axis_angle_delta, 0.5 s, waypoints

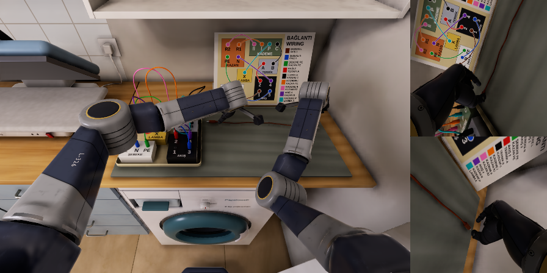R 640 -430 956, -13 -51 -85, 97 -24 0, 12, tips 15 28 124, 15 66 126, 6 44 74, -10 40 66, -22 39 60. L 649 -69 958, 18 34 -92, -89 46 0, 12, tips 15 -28 125, 15 -66 126, 6 -44 74, -10 -40 66, -21 -40 59. Base. Head 0 48. Camera 114 -1 1449, 67 0 -75, 0 -100 0

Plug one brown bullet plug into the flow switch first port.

right position: 0.1 0.4 -3.8; rotation: -0.97 0.25 0.01 20.4; gripper: 1.1; thumb: 0.0 0.0 0.0; index: 0.0 0.0 0.0; middle: 0.0 0.0 0.0; ring: 0.0 0.0 0.0; little: 0.0 0.0 -0.1
left position: 0.0 0.2 0.0; gripper: 1.2; index: 0.0 0.0 -0.1; middle: 0.0 0.0 0.0; ring: 0.0 0.0 0.0; little: 0.0 0.0 -0.1
